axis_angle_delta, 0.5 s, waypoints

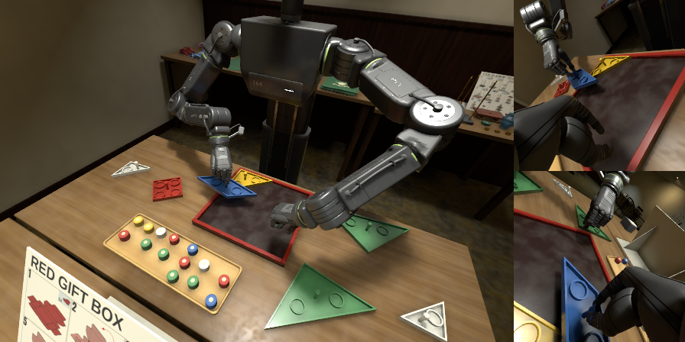R 379 -38 90, 0 0 -100, 77 64 0, 2, tips 13 29 104, 13 49 105, 5 38 52, -9 36 47, -18 35 43. L 452 197 74, -3 2 -100, 33 94 0, 8, tips 12 -25 104, 13 -55 105, 6 -37 62, -8 -34 55, -18 -32 50. Base. Camera 860 266 594, -72 -30 -63, -43 90 7

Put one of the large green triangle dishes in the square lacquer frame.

right position: -9.0 12.9 -0.6; rotation: 0.06 0.04 1.00 6.6; gripper: 0.0; thumb: 0.1 1.1 -0.4; index: 0.2 -1.1 -0.4; middle: 0.0 0.0 0.0; ring: 0.0 -0.1 0.0; little: 0.0 0.0 0.0
left position: 9.7 11.7 -0.9; rotation: 0.00 -0.05 1.00 36.0; gripper: 0.8; thumb: 0.0 0.0 0.0; index: 0.0 0.0 0.0; middle: 0.0 0.1 0.0; ring: 0.0 0.0 0.0; little: 0.0 0.0 0.0
base: 0.0 0.0 0.0
